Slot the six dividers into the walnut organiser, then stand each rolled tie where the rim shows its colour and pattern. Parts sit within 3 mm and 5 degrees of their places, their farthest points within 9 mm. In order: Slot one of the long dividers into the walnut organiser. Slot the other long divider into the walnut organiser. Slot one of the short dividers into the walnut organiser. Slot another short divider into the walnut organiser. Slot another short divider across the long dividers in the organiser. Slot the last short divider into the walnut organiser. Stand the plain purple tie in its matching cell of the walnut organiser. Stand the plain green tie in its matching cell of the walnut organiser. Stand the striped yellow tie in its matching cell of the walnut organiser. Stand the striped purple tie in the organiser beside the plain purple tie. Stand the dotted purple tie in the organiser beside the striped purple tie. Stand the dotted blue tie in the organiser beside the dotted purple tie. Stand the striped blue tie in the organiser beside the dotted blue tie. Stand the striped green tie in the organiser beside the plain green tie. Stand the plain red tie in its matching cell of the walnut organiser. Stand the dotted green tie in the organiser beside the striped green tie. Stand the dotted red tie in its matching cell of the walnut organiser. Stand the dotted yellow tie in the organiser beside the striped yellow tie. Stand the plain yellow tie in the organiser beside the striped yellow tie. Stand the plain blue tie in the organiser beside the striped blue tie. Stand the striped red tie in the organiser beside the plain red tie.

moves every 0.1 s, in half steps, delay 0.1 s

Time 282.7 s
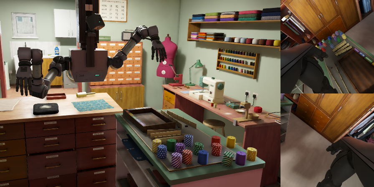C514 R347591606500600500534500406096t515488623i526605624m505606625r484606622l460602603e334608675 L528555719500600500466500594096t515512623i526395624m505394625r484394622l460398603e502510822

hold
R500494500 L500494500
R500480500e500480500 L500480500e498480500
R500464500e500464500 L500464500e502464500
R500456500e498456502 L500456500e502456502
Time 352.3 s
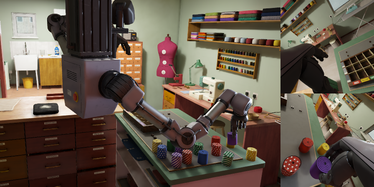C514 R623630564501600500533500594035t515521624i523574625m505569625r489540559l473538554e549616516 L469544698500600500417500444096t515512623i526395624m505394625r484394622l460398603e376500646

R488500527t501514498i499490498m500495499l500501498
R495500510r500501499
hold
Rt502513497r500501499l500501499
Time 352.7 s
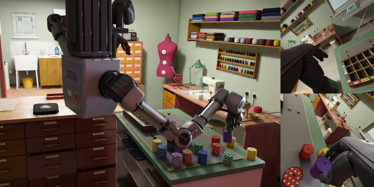C514 R620630571501600500538500593034t514522624i523573625m505569625r488542556l473539552e546619522 L469544697500600500417500444096t515512623i526395624m505394625r484394622l460398603e376500646

B500501500
B499504500
B496511500
B493520500
B490528501
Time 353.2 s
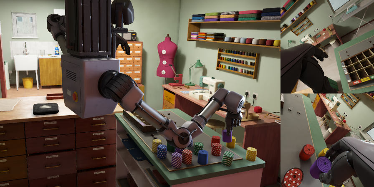C514 R619630571501600500537500593034t515522624i523573625m505569625r488543555l472540551e545619523 L468544698500600500417500444096t515512623i526395624m505394625r484394622l460398603e374500647

B488536501
B486542500
B484549500
B482554501
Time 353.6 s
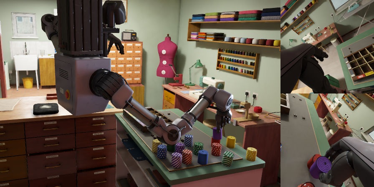C514 R606630581501600500537500593034t515522624i523573625m505569625r488543555l472540551e533619533 L455544708500600500418500443096t515512623i526395624m505394625r484394622l460398603e362500656

B480560501
B479563501
B478566500
B477567500
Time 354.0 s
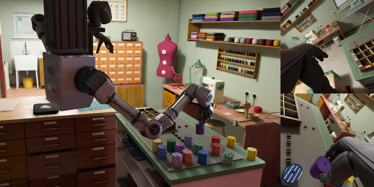C514 R586630597501600500537500593034t515522624i523573625m505569625r488543555l472540551e512619548 L434544723500600500418500443096t515512623i526395624m505394625r484394622l460398603e341500671

B476570501
B476570501
B477570501
B477567501
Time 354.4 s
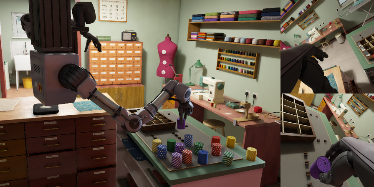C514 R561630615501600500537500593034t515522624i523573625m505569625r488543555l472540551e488619567 L410544741500600500418500443096t515512623i526395624m505394625r484394622l460398603e317500689

B479563501
B480559500
B482556500
B484548501
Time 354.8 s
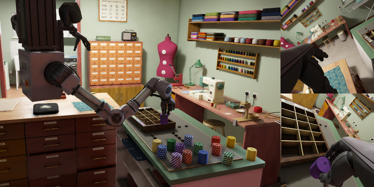C514 R541630631501600500537500593034t515522624i523573625m505569625r488543555l472540551e465619584 L389544757500600500418500443096t515512623i526395624m505394625r484394622l460398603e293500707

B486542501
B488535500
B490528500
B493520500
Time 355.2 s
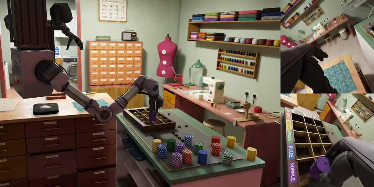C514 R524630644501600500537500593034t515522624i523573625m505569625r488543555l472540551e450619596 L372544769500600500418500443096t515512623i526395624m505394625r484394622l460398603e278500718

B496512500
hold
hold
hold
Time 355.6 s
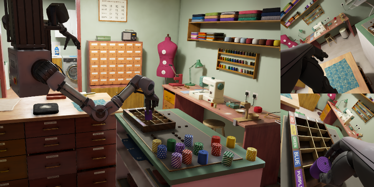C514 R518630649501600500537500593034t515522624i523573625m505569625r488543555l472540551e444619599 L366544774500600500418500443096t515512623i526395624m505394625r484394622l460398603e273500722

hold
hold
R505516494
R511536489
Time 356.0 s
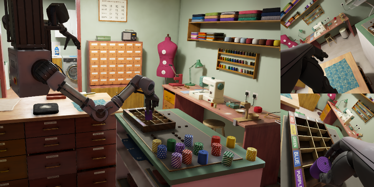C514 R518630648501600500537500593034t515522624i523573625m505569625r488543555l472540551e445619599 L366544774500600500418500443096t515512623i526395624m505394625r484394622l460398603e273500721

R509556489500500502500
R504564496
R500554498
R500534500t501509498i499492498m500497499
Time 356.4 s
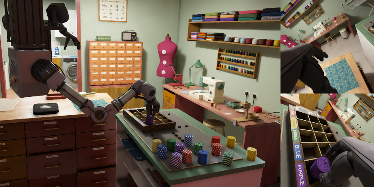C514 R520640647500600500537500593034t515522624i523573625m505569625r488543555l472540551e443621597 L366544774500600500418500443096t515512623i526395624m505394625r484394622l460398603e273500722

R500516500t500503500i500497500m500499500
Rt500499500i500501500m500501500
hold
Ri500501500m500501500
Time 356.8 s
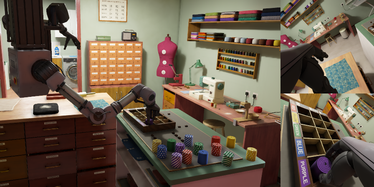C514 R520644647500600500537500593037t514520624i523574625m505570625r488543555l472540551e442622597 L366544774500600500418500443096t515512623i526395624m505394625r484394622l460398603e273500722

Rt501500500i500501500m500501500
Rt501498500i500503500m500503500
Rt501494500i501507500m500510500r500499503l500499502
R500500502t501490500i501511500m500515500r500498506l500499504
Ri501507500m500512500r500497507l500499505
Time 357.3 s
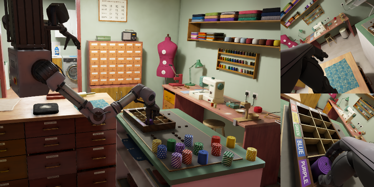C514 R519645647500600500537500593048t515516624i523580625m505577625r488542557l473539552e442622597 L366544774500600500418500443096t515512623i526395624m505394625r484394622l460398603e273500722

R502498500t500496500i500502500m500505500r500499506l500499505
Rm500499500r500500505l500499504
Rl500499503
Ri500499500m500499500l500500502
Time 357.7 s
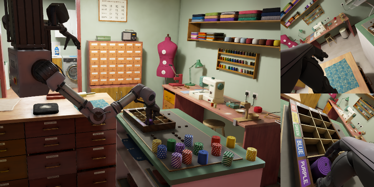C514 R519645647500600500537500593060t515510624i524584625m505584625r489540565l473538558e442622597 L366544774500600500418500443096t515512623i526395624m505394625r484394622l460398603e273500722

R500500498
hold
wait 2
R496500502t500504500i500497500m500497500
R494502502t500505500i500495500m500495500
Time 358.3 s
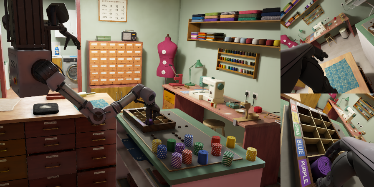C514 R519645646500600500537500593059t515510624i524583625m505583625r489540566l473538559e442622597 L366544774500600500418500443096t515512623i526395624m505394625r484394622l460398603e273500722

Rt500505500
R498504500t500504500i500495500m500495500
Rt500504500i500495500m500495500
Rt500504500i500495500m500495500
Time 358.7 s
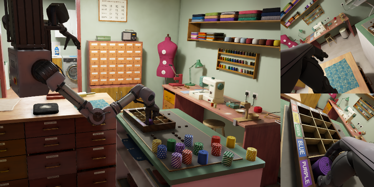C514 R519645647500600500537500593047t515515624i523578625m505577625r489540566l473538559e441623597 L366544774500600500418500443096t515512623i526395624m505394625r484394622l460398603e273500722

Rt500504500i500495500m500495500
Rt500499500i500500499m500495500
R500498500t500501500i500499500m500499500
R500496500t501507499i500497499m500499499r500500499l500500499
R500492500t501514498i499494499m500497498r500500497l500500497
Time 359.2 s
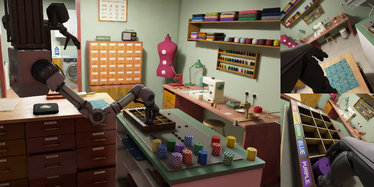C514 R519645647500600500537500593043t515516624i523575625m505573625r489540566l473538559e441623597 L366544774500600500418500443096t515512623i526395624m505394625r484394622l460398603e273500722

R498494502t501516497i499492499m500494498
R496498504t501514498r500500497
R496504504t501514498i499491499m500493499r500500497l500500498
R498506502t501510499i500494499m500495499r500500498
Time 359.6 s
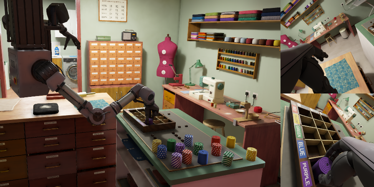C514 R518644647500600500537500593039t515519624i523574625m505572625r489540562l473538556e441623597 L366544774500600500418500443096t515512623i526395624m505394625r484394622l460398603e273500722

Rt500503500i500498500m500499500r500500501l500500499
R500504500t500499500i500501500m500501500l500500501
R500500500i500502500m500502500
Rt500499500i500502500
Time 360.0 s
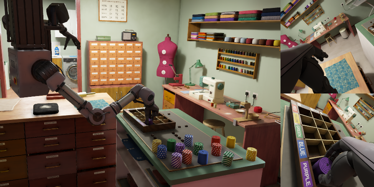C514 R518645647500600500537500593041t515518624i523574625m505573625r489540562l473538556e441623597 L366544774500600500418500443096t515512623i526395624m505394625r484394622l460398603e273500722

R500496500t500499500i500502500m500502500
Rt500497500i500503500m500503500
Rt500493500i501506500m500507500r500500501l500500501
Ri501507500m500508500r500500502l500500502
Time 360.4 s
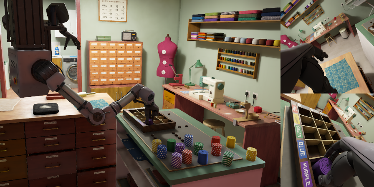C514 R518645647500600500537500593046t515516624i523577625m505576625r489540563l473538556e441623597 L366544774500600500418500443096t515512623i526395624m505394625r484394622l460398603e273500722

Rr500500503l500500503
hold
R500494498
R502472496500502500500
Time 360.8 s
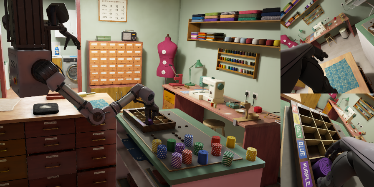C514 R518644647500600500537500593058t515511624i524584625m505583625r489540565l473538559e441623597 L366544774500600500418500443096t515512623i526395624m505394625r484394622l460398603e273500722

R507452485500506500500
R518454452500512500500
R531472419500518500500
R537488397500522500500
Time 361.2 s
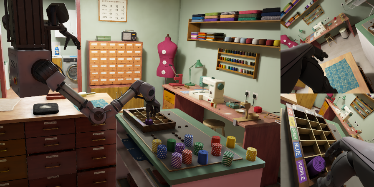C514 R521636641500600500542500591058t515511624i524584625m505583625r489540566l473538559e443621594 L366544774500600500418500443096t515512623i526395624m505394625r484394622l460398603e273500722

R540496398500522500500
R539502394500524500500
R541500394500526500500
R541500394500526500500
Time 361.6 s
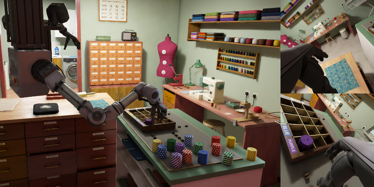C514 R529636619500600500557500582058t515510624i524584625m505583625r489540566l473538559e445617577 L366544774500600500418500443096t515512623i526395624m505394625r484394622l460398603e273500722

R540500398500526500500
R539502394500526500500
R539500396500524500500
R541498396500524500500
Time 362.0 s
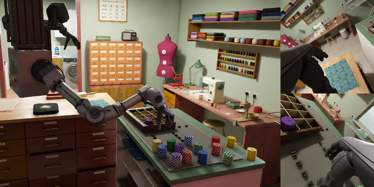C514 R536636600500600500570500572058t515510624i524584625m505583625r489540566l473538559e446611562 L366544774500600500418500443096t515512623i526395624m505394625r484394622l460398603e273500722

R540500398500524498500
R531508417498518498500
R521516440498512500500
R513514467
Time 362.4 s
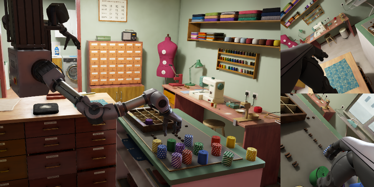C514 R545637578500600500581500559058t515510624i524584625m505583625r489540566l473538559e447605556 L366544774500600500418500443096t515512623i526395624m505394625r484394622l460398603e273500722

hold
R500500500500502498500
hold
R500500500500500500500
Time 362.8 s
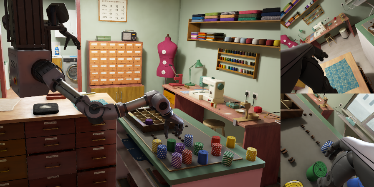C514 R546638575500600500582500557058t515510624i524584625m505583625r489540566l473538559e448604555 L366544774500600500418500443096t515512623i526395624m505394625r484394622l460398603e273500722

hold
hold
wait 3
R500500502
hold
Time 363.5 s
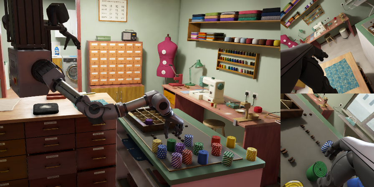C514 R546638575500600500582500557058t515510624i524584625m505583625r489540566l473538559e448604556 L366544774500600500418500443096t515512623i526395624m505394625r484394622l460398603e273500722

hold
hold
R500516500
R500534500t500503500i500498500m500498500
R500546500t500506500i500495500m500495500
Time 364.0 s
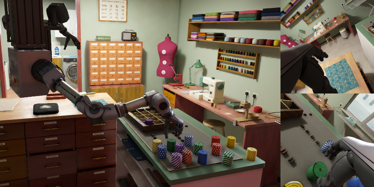C514 R546639575500600500582500557058t515510624i524584625m505583625r489540566l473538559e448604556 L366544774500600500418500443096t515512623i526395624m505394625r484394622l460398603e273500722

R500542498
R500526498t500505500i500495500m500495500
R500512500t500504500i500495500m500495500
Rt500504500i500495500m500495500
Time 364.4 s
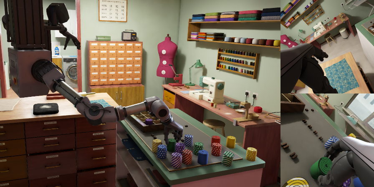C514 R546646575500600500582500557048t515516624i523579625m505579625r489540566l473538559e447606557 L366544774500600500418500443096t515512623i526395624m505394625r484394622l460398603e273500722

Rt500499500i500495500m500495500
Rt501501500i500499500m500499500
Rt501507499i500498499m500498499r500500499l500500499
R500498500t501514498i500496499m500497499r500500497l500500497
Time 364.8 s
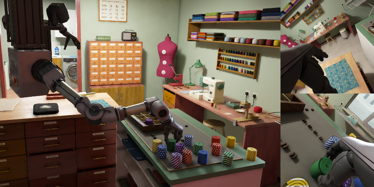C514 R546647575500600500582500557043t515516625i523575626m505574625r489540566l473538559e447607558 L366544774500600500418500443096t515512623i526395624m505394625r484394622l460398603e273500722

R500476500t501516497i500494499m500495498
R498448502t501514497i499493499m500494498r500500497
R495424514500496500500t501514498i499491499m500492498r500500497l500500498
R487416533500490500500t501513498l500500498
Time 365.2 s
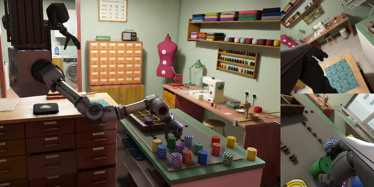C514 R546642576500600500582500557039t515520624i523575625m505574625r489540563l473538556e447605556 L366544774500600500418500443096t515512623i526395624m505394625r484394622l460398603e273500722

R477432560500486500500r500500497l500500498
R467458583500486500500l500501498
R460486596500486502500m500495499r500501497l500501498
R460498598500484502500
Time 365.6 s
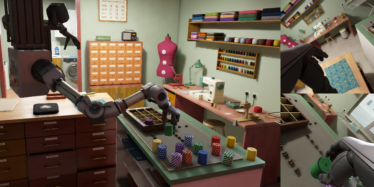C514 R541628587501600500577500564036t515521624i523573625m505571624r489540559l473538554e448605557 L366544774500600500418500443096t515512623i526395624m505394625r484394622l460398603e273500722

R460500600500482500500r500501498l500501498
R460500602500482500500t501514497i499490498m500496499r500501498
R460500600500484500500
R460500602500482502500
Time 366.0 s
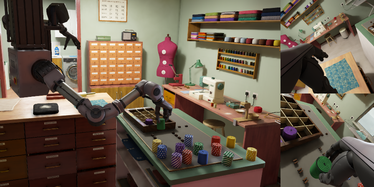C514 R533628607500600499569500573035t515522624i523574625m505569624r488542556l472539552e447612566 L366544774500600500418500443096t515512623i526395624m505394625r484394622l460398603e273500721

R460500602500482502500
R462500598500482500500
R460500600502482500500
R458500600502482502500
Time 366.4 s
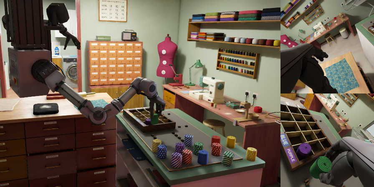C514 R525628628500600499559501581034t514522624i523573625m505569624r488542556l472540551e446618582 L366544774500600500418500443096t515512623i526395624m505394625r484394622l460398603e273499721

R460500598500484502500
R460500600500484500500
R460502600500484500500
R462500598500484500500
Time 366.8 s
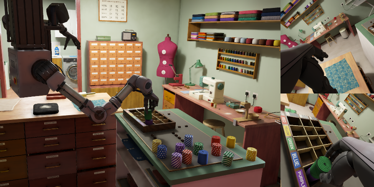C514 R516628649500600500549500587034t514522624i523573625m505569624r488542556l472540551e442621601 L366544774500600500418500443096t515512623i526395624m505394625r484394622l460398603e273499721

R460502600500486500500
R462504594500488500500
R468512577500490500500
R479516558500492500500
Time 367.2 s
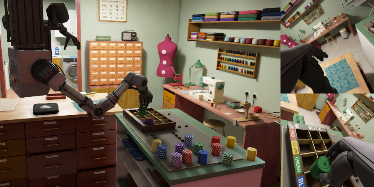C514 R508629670500600500540500592034t514522624i523573625m505569624r488542556l472540551e437620619 L366544774500600500418500443096t515512623i526395624m505394625r484394622l460398603e273499721

R488514529
hold
hold
hold
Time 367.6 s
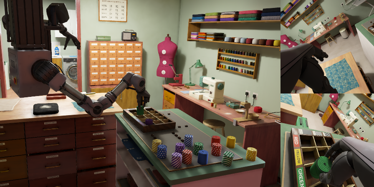C514 R505631677500600499536501593034t514522624i523573625m505569624r488542556l472540551e434620625 L366544774500600500418500443096t515512623i526395624m505394625r484394622l460398603e273500722

hold
hold
R508516497
R516532495
R512550495
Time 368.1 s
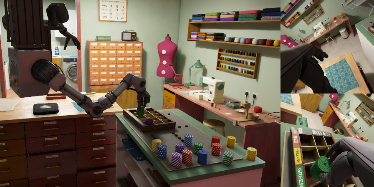C514 R506633677500600499536501593034t514522624i523573625m505569624r488542556l472540551e434620625 L366544774500600500418500443096t515512623i526395624m505394625r484394622l460398603e273500722

R504556500500502500500
R500548500
R500532500t502510499i499492499m500497500r500501500
R500514500t501503500i500497500m500499500r500501500
